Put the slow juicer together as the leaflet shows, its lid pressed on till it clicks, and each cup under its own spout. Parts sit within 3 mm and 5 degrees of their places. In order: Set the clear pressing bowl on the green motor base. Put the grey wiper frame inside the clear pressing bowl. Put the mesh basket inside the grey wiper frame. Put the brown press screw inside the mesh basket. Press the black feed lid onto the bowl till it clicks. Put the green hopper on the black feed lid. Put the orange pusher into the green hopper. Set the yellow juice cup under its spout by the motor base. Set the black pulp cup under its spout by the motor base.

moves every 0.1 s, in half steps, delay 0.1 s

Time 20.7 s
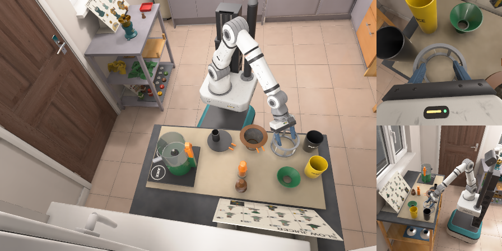C557 R580769387524583449409501459074e524671484

hold
hold
R500496500
R500480500
R500460500
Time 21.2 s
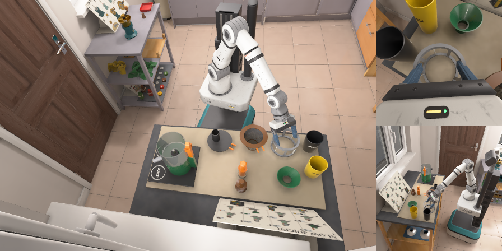C557 R580769387524583449409501459087e524671484

R500444500
R500440500
R500460500
hold
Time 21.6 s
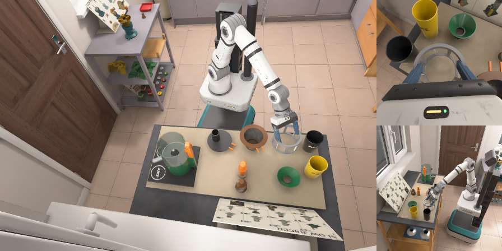C557 R580758387524583449409501459087e521669488

hold
hold
hold
R497476499500504500500
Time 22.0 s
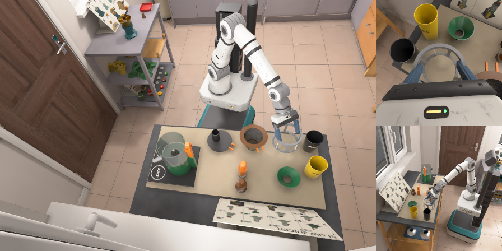C557 R580756387524583449409501459087e521669489

R496450500500508500500
R491422500500512500500
R486404498500514500500
R476394495500516500500
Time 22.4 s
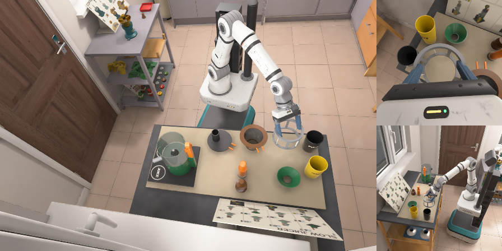C557 R578744387520583447406501466087e519668492

R467394495500516500500
R456398493500516500500
R447402493500516500500
R437408491500516500500
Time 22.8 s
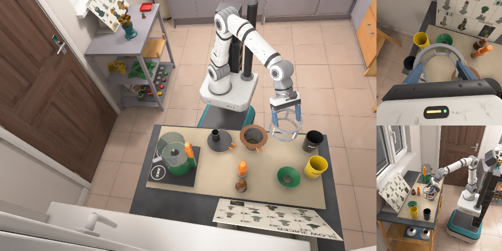C557 R570721386514583446403501477087e515666497

R428416490500518500500
R419424490500518500500
R412430489500516500500
R405440487501516502500
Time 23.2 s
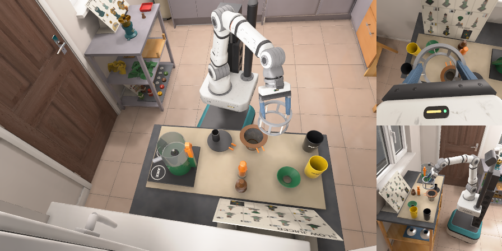C557 R554703384508583444401502489087e512665500

R400450487501516502500
R397458489500516500500
R392464489500516500500
R391470487498518501500
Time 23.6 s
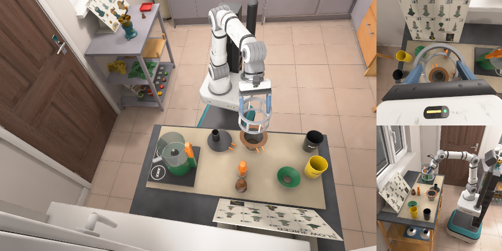C557 R532693381501583444400502501087e508664501

R391478485501518502500
R389484486501516502500
R387490487500516500500
R388494488498516501500
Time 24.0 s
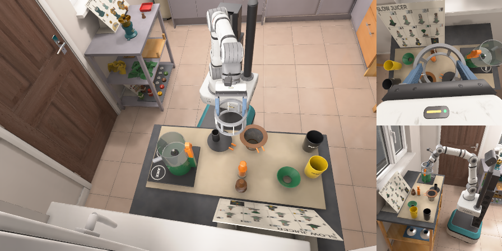C557 R507688377494583445401502513087e505665499

R388500488501516502500
R389506486501518502500
R389512486500518500500
R390516488500516500500
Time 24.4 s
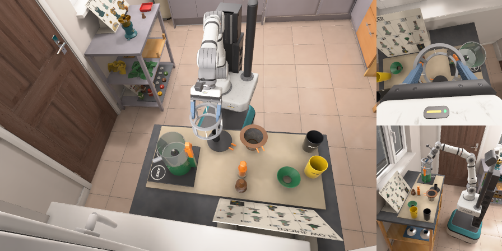C557 R483689374487583446403502526087e501665495

R390520488499516503500
R391528487499516503500
R394532488500516500500
R398544488500518500500
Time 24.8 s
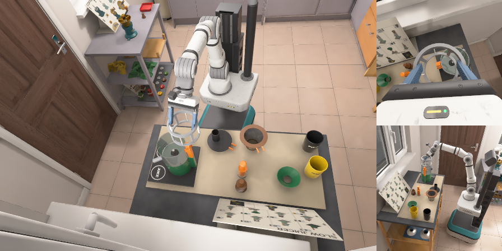C557 R459694371481583448407502537087e495667489

R408554490501516502500
R438558494501512502500
R469554499500508500500
R489532500
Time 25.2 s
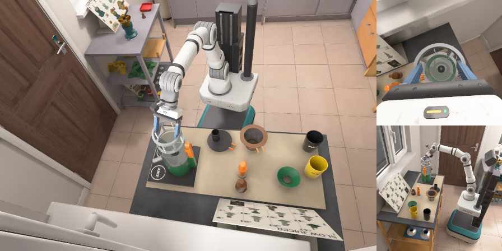C557 R442706369475584451412501547087e489670484

hold
hold
R503498501
hold
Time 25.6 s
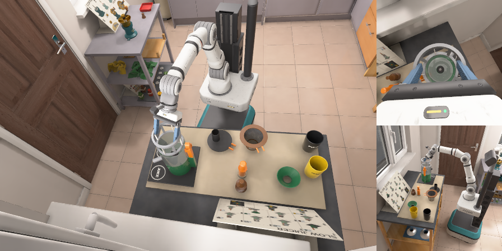C557 R441708369475583451412501547087e489670484

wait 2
R501506497
R501514493
R502520495
R502520499
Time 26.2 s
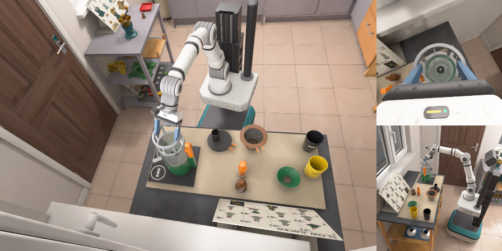C557 R441710369475583451412501547087e489670483

R501512502
hold
hold
hold
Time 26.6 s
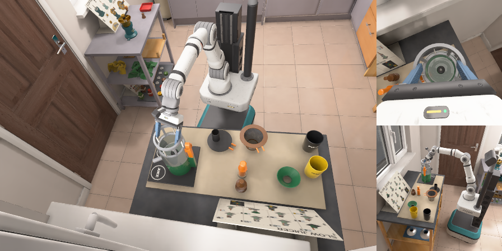C557 R442713368475583451412501547087e489670484

R500520500
R500544500
R500558500
R500562500
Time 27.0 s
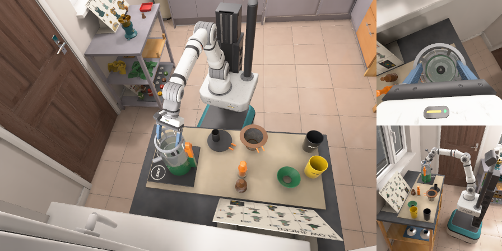C557 R441719368475583451412501547087e489670484

R501560502
R501556502
R500542500
R502528499
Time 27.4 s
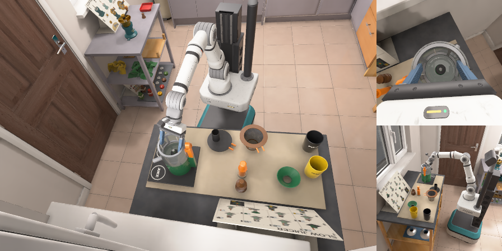C557 R441732368475583451412501548087e489670483

hold
R501504502
hold
hold
R500504500502500499490
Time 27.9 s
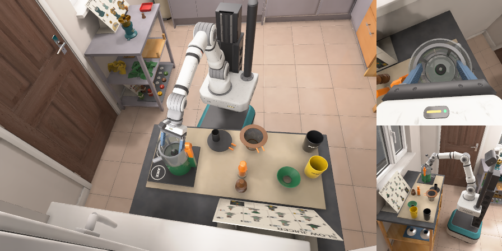C557 R442734368475583451412501547087e489670483

R500504500502500499490
R500502500500500500490
R500498500500500500495
hold
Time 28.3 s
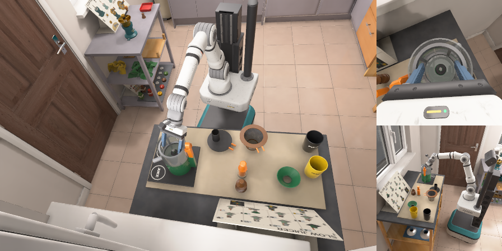C557 R442734368475583451412501547072e489670483

hold
R500500500
hold
hold
R502474505
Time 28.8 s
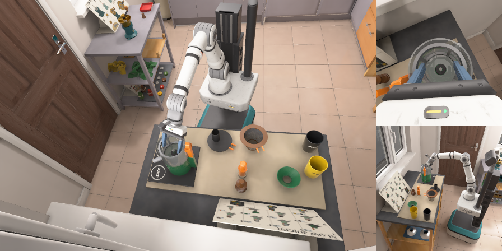C557 R442734368475584451412501547072e489670483

R506448513500500500482
R507434516
R512432517
R522424521500502500500
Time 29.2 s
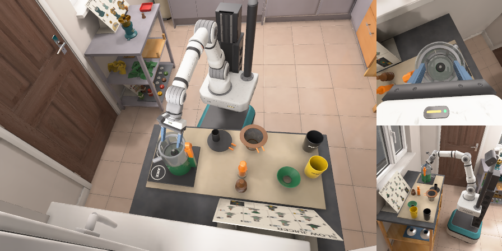C557 R443723371475583451412501547072e490669486

R539418529500504500500
R563430533500504500500
R583452533500504500500
R595480532500504500500
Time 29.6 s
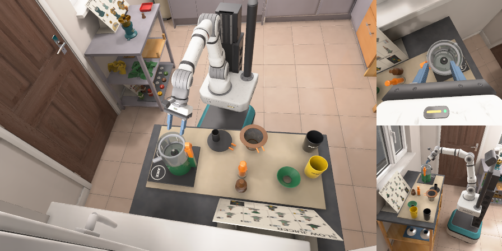C557 R454708377474583451413501549054e494666493

R600500532500504500500
R600516528500504500500
R601524525500504500500
R600534524500504500500
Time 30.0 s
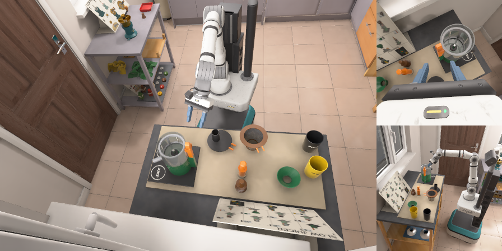C557 R475709384472583452415501552054e501664503

R597540522
R595544521499502498500
R594546520499504498500
R593550518499504498500
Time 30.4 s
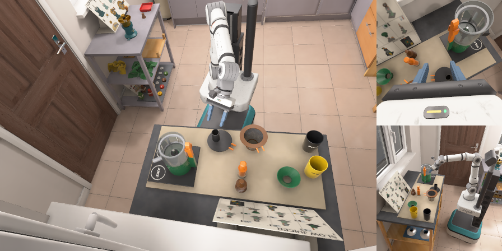C557 R497718389470583453416501555054e504663509

R593554518500504500500
R591556517
R588558516499502498500
R585562515499504498500
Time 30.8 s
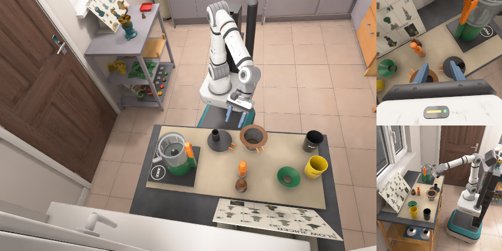C557 R517730394469583453418501557054e506663508

R586564512
R584568511502502499500
R577570510500504500500
R561566504
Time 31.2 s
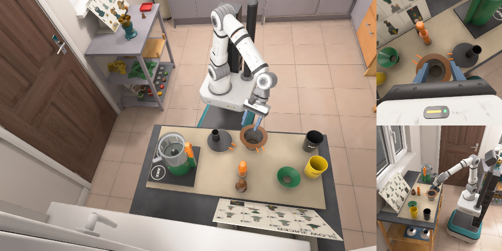C557 R535744397467583454420501560054e512665501

R541556499499502498500
R520532500
hold
R498500501
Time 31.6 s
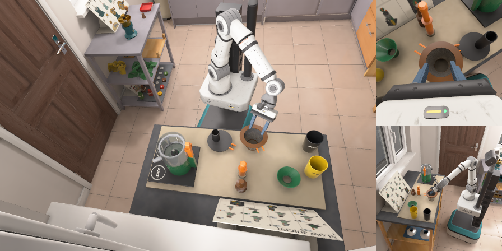C557 R543754397466582454421502561054e517667495

hold
R500500500
hold
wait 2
R491522495502500499500
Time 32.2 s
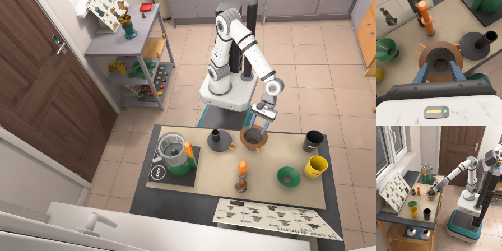C557 R542754397467583454421502561054e517667495

R484544489
R485552485
R487546486502500499518
R492528492
